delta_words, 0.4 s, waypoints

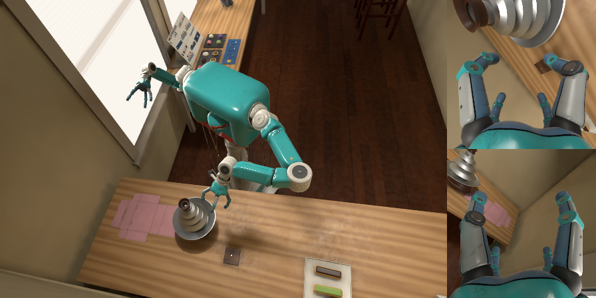R -630 1009 1074, -18 17 -97, -98 2 18, 126, tips 0 -73 123, 72 0 123, 0 72 123, -72 0 123. L -209 1137 481, -40 83 -40, 9 47 88, 92, tips 0 53 123, 53 0 123, 0 -53 123, -53 0 123. Base. Camera 1456, -12 82 56, 99 15 0

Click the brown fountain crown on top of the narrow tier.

R left 1 L down 1 tipaway 0t500500500i500500500m500500500r500500500 B500500500
